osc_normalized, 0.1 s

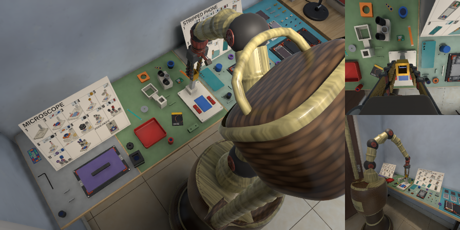R 494 -286 987, 0 0 -100, -18 -98 0, 37. Base. Camera 42 404 2092, 29 -35 -89, -73 -68 3

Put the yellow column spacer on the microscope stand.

[0.000, -0.001, -0.009, 0.000, 0.000, 0.000, 1.00, 0.000, 0.000, 0.000]
